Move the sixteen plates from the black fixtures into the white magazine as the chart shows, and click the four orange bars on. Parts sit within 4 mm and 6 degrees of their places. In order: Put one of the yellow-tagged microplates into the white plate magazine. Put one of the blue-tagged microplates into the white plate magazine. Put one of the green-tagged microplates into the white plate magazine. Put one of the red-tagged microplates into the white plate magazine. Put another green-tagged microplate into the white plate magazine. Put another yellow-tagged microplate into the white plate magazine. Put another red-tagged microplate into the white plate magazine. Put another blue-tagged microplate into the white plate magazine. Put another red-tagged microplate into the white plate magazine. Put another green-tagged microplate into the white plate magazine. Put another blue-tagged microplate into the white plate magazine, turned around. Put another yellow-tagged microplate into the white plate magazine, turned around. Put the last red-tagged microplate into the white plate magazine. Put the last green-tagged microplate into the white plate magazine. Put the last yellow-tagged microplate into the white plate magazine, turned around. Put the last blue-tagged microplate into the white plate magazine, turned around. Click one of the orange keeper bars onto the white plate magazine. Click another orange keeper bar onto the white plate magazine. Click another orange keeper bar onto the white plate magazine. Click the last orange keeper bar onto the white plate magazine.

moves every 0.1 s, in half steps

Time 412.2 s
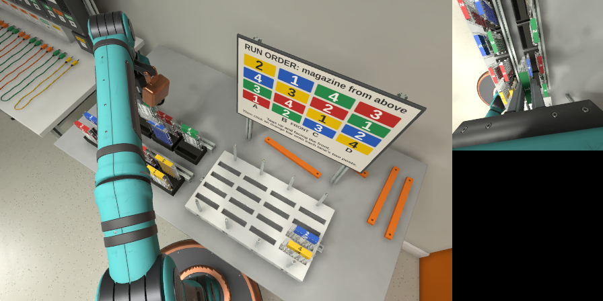C562 R434661379499600500555501584014

R629508409
R629508409
R629508409
R629508409
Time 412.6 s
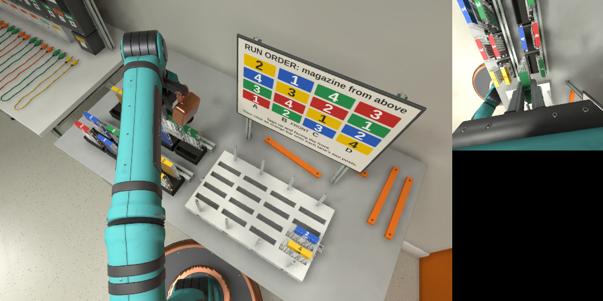C562 R451662367499600500554500584014

R629506409
R631506410
R631506410
R631508410
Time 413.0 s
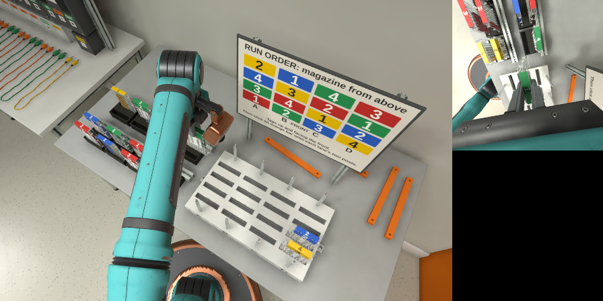C562 R474664351499600500554500584014

R629508409
R629510409
R629508409
R631510410
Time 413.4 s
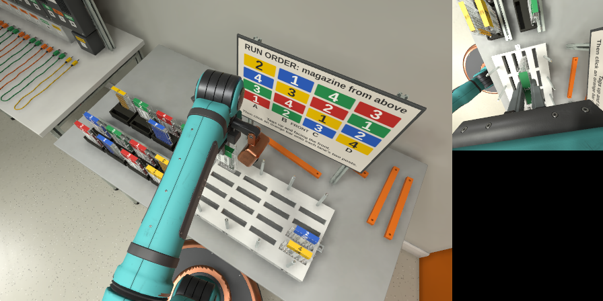C562 R495666337499600501554500584014

R631510410
R631514410
R629516412
R629518412
